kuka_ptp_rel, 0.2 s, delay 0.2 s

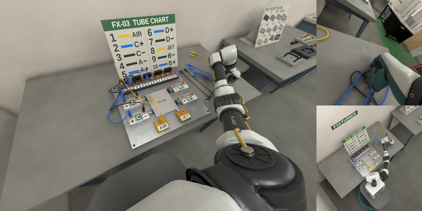R joints 49 49 50 -1 -98 87, 403 -735 -1, 0 0 -100, -52 -86 0, 0, tips 16 39 109, 19 54 110, 7 45 64, -10 43 57, -22 40 52. Torso joints 208. Base. Head -27 48. Camera 142 -41 487, 46 -30 -84, -45 -89 7

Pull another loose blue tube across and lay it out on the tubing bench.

PTP_REL {A1 0.42, A2 0.00, A3 -0.28, A4 -0.21, A5 -0.01, A6 -0.25}
GRIP(48.5)
SET_thumb({thumb_x -0.6, thumb_y -7.9, thumb_z -0.6})
SET_index({index_x -0.3, index_y 7.4, index_z -0.7})
SET_ring({ring_x 0.1, ring_y 0.1, ring_z 1.2})
